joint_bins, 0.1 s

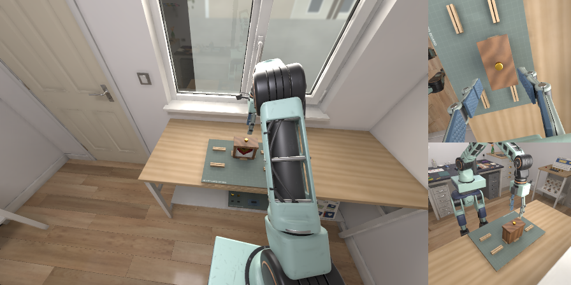R joints -19 46 -22 66 17 69 82, 645 77 261, 1 0 -100, 100 9 1, 70. Torso joints 429. Base. Camera -1 151 767, 69 14 -71, 19 -98 0

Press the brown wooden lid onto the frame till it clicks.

128 128 128 127 128 128 128 130 128 128 128 128
